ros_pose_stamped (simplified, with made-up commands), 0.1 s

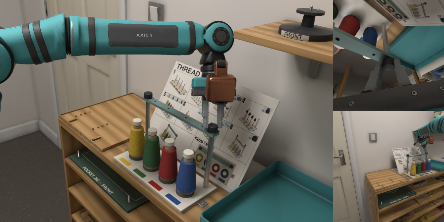R 511 -564 221, -36 -24 -90, 56 -83 0, 26. Camera -222 -841 648, 77 44 -46, 52 -86 4
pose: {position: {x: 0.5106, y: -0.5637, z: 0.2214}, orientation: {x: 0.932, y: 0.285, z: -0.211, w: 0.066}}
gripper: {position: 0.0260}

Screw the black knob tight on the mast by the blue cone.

pose: {position: {x: 0.5105, y: -0.5631, z: 0.2230}, orientation: {x: 0.932, y: 0.286, z: -0.211, w: 0.064}}
gripper: {position: 0.0360}
